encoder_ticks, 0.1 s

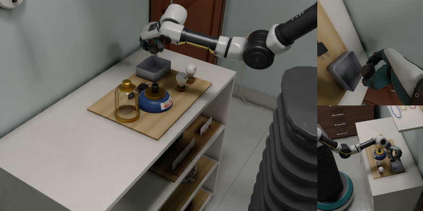R joints 30 20 65 -12 -59 -2, 572 -501 135, -8 -49 -87, 99 -16 0, 38, tips 16 19 125, 24 72 126, 6 71 125, -10 43 56, -22 42 51. Torso joints 442. Base. Camera 326 796 803, 13 -80 -58, -98 -19 3
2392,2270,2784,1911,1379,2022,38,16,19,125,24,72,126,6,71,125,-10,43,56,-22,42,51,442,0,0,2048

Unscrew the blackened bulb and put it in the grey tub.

2393,2259,2717,1888,1443,2046,23,16,38,121,23,62,124,7,63,123,-11,42,56,-21,41,51,442,0,0,2048
